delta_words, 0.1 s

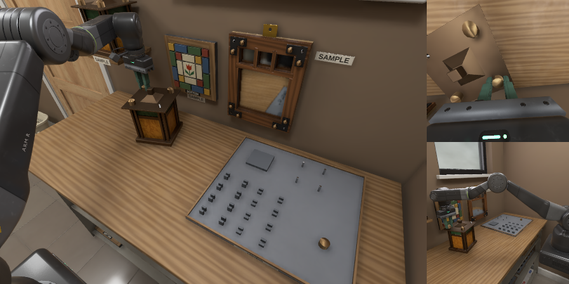R -288 405 811, 0 100 0, -85 0 53, 24. Base. Camera 596, -2 66 75, 100 3 0

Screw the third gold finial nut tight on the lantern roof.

R near 1 cw 6 close 24
